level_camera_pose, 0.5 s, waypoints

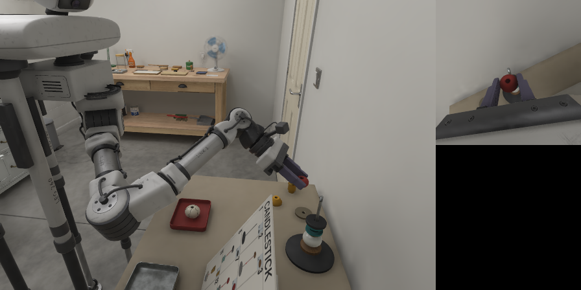R 218 374 555, 75 58 -33, -40 0 -91, 36. Base. Camera 617, 0 44 90, 100 0 0
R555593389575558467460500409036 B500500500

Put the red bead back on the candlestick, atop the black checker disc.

R567596383575558467460500409026
